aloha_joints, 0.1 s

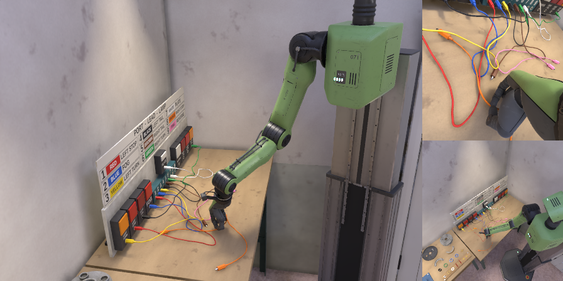R joints 3 15 74 -83 116, 382 -319 21, 16 31 -94, -43 -83 -35, 0, tips 17 39 107, 20 51 108, 6 45 63, -10 42 56. Torso joints 937. Base. Camera 1233 495 877, -66 -65 -39, -69 73 -4
[0.044, 0.261, 1.283, -1.452, 2.017, 0.00, 0.017, 0.039, 0.107, 0.020, 0.051, 0.108, 0.006, 0.045, 0.063, -0.010, 0.042, 0.056, 0.937, 0.000, 0.000, 0.000]

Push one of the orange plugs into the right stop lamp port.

[0.043, 0.263, 1.291, -1.460, 2.017, 0.01, 0.019, 0.049, 0.101, 0.022, 0.041, 0.102, 0.006, 0.045, 0.063, -0.010, 0.042, 0.056, 0.937, 0.000, 0.000, 0.000]
